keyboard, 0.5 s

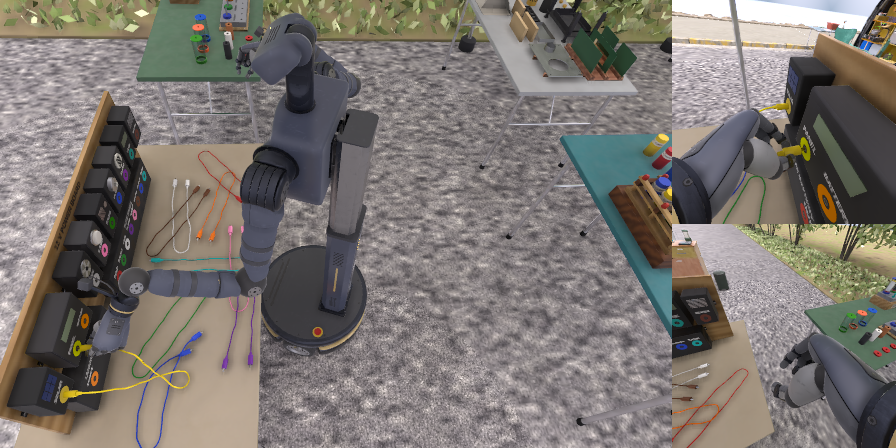R -294 941 1324, -31 85 -43, -82 0 58, 13, tips 15 27 124, 16 67 126, 6 43 74, -10 40 66, -22 39 60. L -576 1073 322, -66 74 -10, -15 0 99, 3, tips 16 -33 124, 16 -59 126, 6 -45 63, -10 -43 56, -22 -42 51. Base. Camera 2057, 5 82 56, 100 -6 0

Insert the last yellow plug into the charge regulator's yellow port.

R> x1 L> a4 r1 q1 x3 thumb 1 -5 -1 index 1 4 -2
